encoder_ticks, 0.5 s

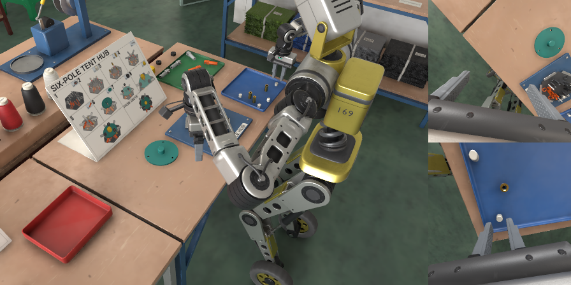R joints 76 87 -97 138 -107 77 -36, 267 -308 51, 0 0 -100, 100 -2 0, 26. L joints 120 95 -94 129 -75 111 -106, 271 377 240, 0 0 -100, 60 -80 0, 110. Torso joints 390. Base. Camera -110 1018 997, 32 -63 -71, -87 -48 4
2914,3040,940,3621,832,2919,1640,26,3411,3129,978,3512,1192,3315,838,110,390,0,0,2048

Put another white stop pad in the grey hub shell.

2870,3013,912,3590,782,2871,1651,26,3411,3129,978,3512,1192,3315,838,110,390,0,0,2048
